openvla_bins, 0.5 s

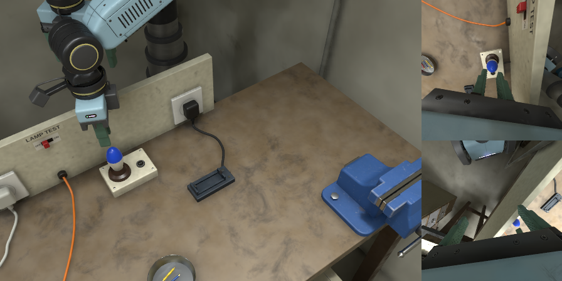R -264 -175 834, 4 66 75, 98 13 -16, 110. L -212 -11 788, 2 67 74, -19 -72 66, 22. Camera 731, -4 -66 -75

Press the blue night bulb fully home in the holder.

128 128 128 128 128 128 255 135 119 100 128 128 128 186
